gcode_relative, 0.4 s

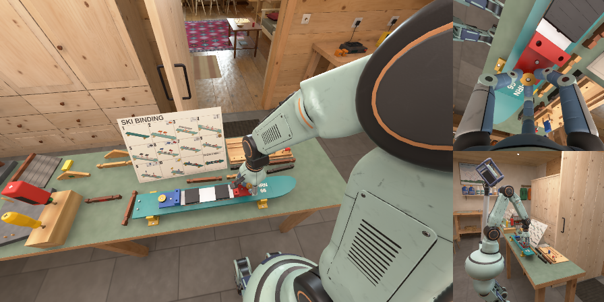R 315 65 94, 0 -1 -100, 100 3 0, 22, tips 0 -19 146, 16 9 146, -16 9 146. Base. Head -9 52. Camera 47 199 678, 61 -9 -78, -15 -99 0

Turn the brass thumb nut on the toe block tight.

G91 G1 X0.0 Y0.0 Z0.0 A0.0 B-0.3 C-47.6 S6.6
